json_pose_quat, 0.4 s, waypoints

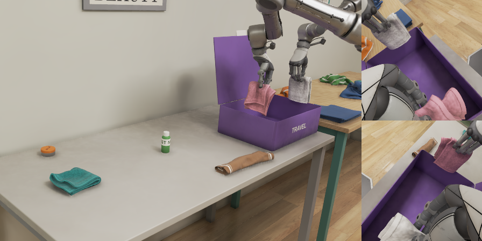R 548 -150 273, -6 -29 -95, 0 96 -30, 6, tips 17 42 133, 25 64 136, 6 64 136, -11 59 132. L 549 189 272, -6 30 -95, 0 95 30, 7, tips 17 -42 132, 25 -64 135, 7 -66 135, -12 -62 132. Base. Camera -442 1720 667, 66 -68 -31, -70 -71 7
{"right": {"position": [0.548, -0.150, 0.273], "rotation": [0.028, -0.006, -0.988, 0.149], "gripper": 0.006, "thumb": [0.017, 0.042, 0.133], "index": [0.025, 0.064, 0.136], "middle": [0.006, 0.064, 0.136], "ring": [-0.011, 0.059, 0.132]}, "left": {"position": [0.549, 0.189, 0.272], "rotation": [0.031, 0.004, -0.988, -0.151], "gripper": 0.007, "thumb": [0.017, -0.042, 0.132], "index": [0.025, -0.064, 0.135], "middle": [0.007, -0.066, 0.135], "ring": [-0.012, -0.062, 0.132]}, "base": [0.000, 0.000, 0.000]}

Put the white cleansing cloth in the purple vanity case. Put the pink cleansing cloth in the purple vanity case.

{"right": {"position": [0.649, -0.138, 0.244], "rotation": [0.029, -0.004, -0.985, 0.171], "gripper": 0.000, "thumb": [0.018, 0.059, 0.127], "index": [0.023, 0.050, 0.131], "middle": [0.007, 0.056, 0.132], "ring": [-0.011, 0.057, 0.132]}, "left": {"rotation": [0.031, 0.003, -0.988, -0.151], "gripper": 0.000, "thumb": [0.018, -0.057, 0.126], "index": [0.023, -0.053, 0.131], "middle": [0.006, -0.060, 0.132], "ring": [-0.011, -0.060, 0.132]}}
